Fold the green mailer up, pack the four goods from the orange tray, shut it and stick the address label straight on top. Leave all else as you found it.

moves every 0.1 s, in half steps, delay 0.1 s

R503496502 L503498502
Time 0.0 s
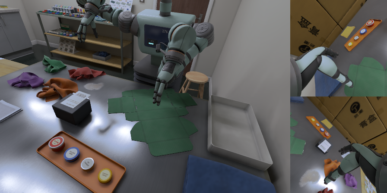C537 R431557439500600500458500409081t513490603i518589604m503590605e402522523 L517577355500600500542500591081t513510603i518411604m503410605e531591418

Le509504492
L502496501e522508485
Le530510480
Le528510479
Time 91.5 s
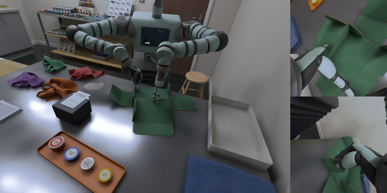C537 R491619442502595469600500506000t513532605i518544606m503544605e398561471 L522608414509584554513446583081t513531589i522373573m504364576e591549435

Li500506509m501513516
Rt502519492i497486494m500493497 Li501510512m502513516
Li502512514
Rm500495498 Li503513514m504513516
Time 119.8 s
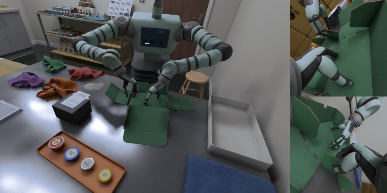C537 R486614401500593463600500499015t513524604i518551605m503551605e408573463 L516629413498600498576502565081t513508603i518411604m503410605e604563440

Rt500504500i500496500m500495500 Lm500510503
Rt500504500i500496500m500495500
Rt500504500i500496500m500495500
Rt500504500i500495500m500495500
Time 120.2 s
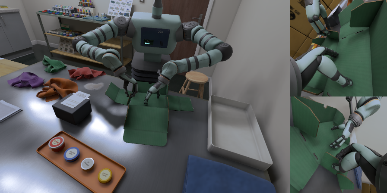C537 R486614401500593463600500499006t513528604i518547605m503546605e408573463 L516629413498600498576503565081t513508603i518411604m504410606e604563440

Rt500504500
Rt500504500i500497500
Rt500504499i499497499m500499499 Lm499510501
Rt501511496i499493497m501496498
Rt502517492i498489494m501494496
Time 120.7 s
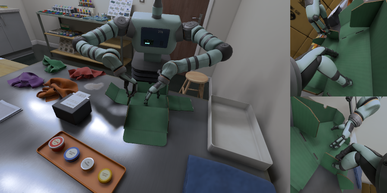C537 R486614401500593463600500499000t513530605i518543606m503542605e408573463 L516629412498600498576503565081t513508603i518411604m504410606e604563440

Rt502518492i499489494
Ri499488495m500493497
Lm499509502
Rt501517494
hold
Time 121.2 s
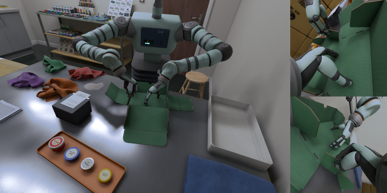C537 R486614401500593463600500499000t513532604i516542605m503541605e408573463 L516629412498600498576503565081t513508603i518411604m503410605e604563440

R500498504497500501500
R502500517486500501500
R503504531472500500500
R504508537468500500500
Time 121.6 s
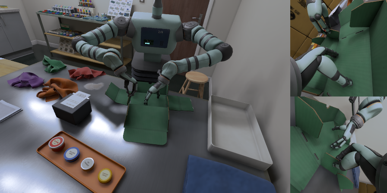C537 R486614404499588453600500499000t512532604i516542605m502541605e405575467 L516629413498600498576503565081t513508603i518411604m503410605e604563440

R504512537468500500500
R504518534468500500500
R505520532468500500500
R503524531469500501500
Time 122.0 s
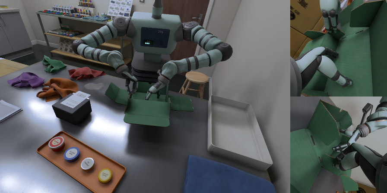C537 R486617411499573432600500498000t512532604i516543605m502541605e401584476 L516629413498600498576503565081t513508603i518411604m503410605e604563440

R503526527472500500500
R503520515484500500500
R502516505
R502516501
